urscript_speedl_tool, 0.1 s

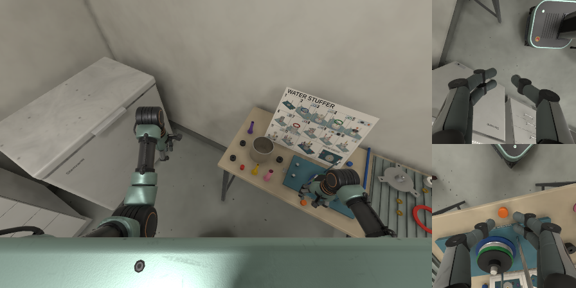R 410 779 209, -1 100 0, -77 0 64, 30, tips 0 -24 145, 12 23 147, -12 24 147. L -211 662 375, 0 100 0, -1 0 -100, 24, tips 0 21 145, 12 -20 146, -12 -20 147. Base. Head 0 57. Camera 1654, 0 84 54, 100 0 0

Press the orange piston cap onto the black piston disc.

speedl(in_tool([-0.006, 0.005, 0.036, 0.00, 0.00, 0.00]), a=5) # right
rq_move(188) # right
set_thumb([0.000, 0.000, 0.000]) # right
set_index([0.000, 0.000, 0.000]) # right
set_middle([0.000, 0.000, 0.000]) # right
speedl(in_tool([0.000, 0.000, 0.000, 0.00, 0.00, 0.00]), a=5) # left
rq_move(206) # left
set_thumb([0.000, 0.000, 0.000]) # left
set_index([0.000, 0.000, 0.000]) # left
set_middle([0.000, 0.000, 0.000]) # left
set_base([0.000, 0.000, 0.00])
set_head([0.00, 0.00])
